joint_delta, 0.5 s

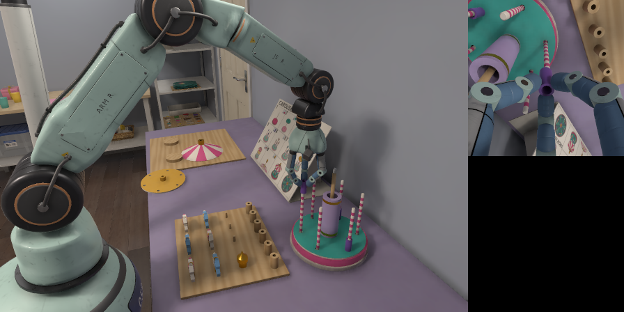R joints -7 32 86 1 57 -116, 544 68 213, -1 2 -100, -53 85 2, 13, tips 0 -14 147, 13 7 147, -12 7 147. Torso joints 304. Base. Camera 186 -549 616, 24 87 -42, 96 -29 -5

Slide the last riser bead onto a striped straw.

R500529516500455499487t500502499i497499500m503498500 B500500500
